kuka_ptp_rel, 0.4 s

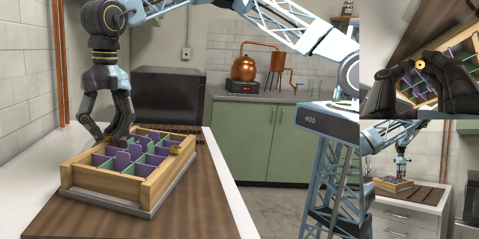R joints 55 58 65 92 124 -68 14, 752 -199 110, -1 0 -100, -99 -16 1, 22, tips 0 -22 175, 30 14 176, 0 24 178, -30 15 176. Torso joints 561. Camera 865 462 331, -42 -87 -26, -90 42 6

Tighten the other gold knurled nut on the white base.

PTP_REL {A1 -2.91, A2 -4.40, A3 -6.76, A4 0.23, A5 5.84, A6 4.24, A7 34.68}
GRIP(7.7)
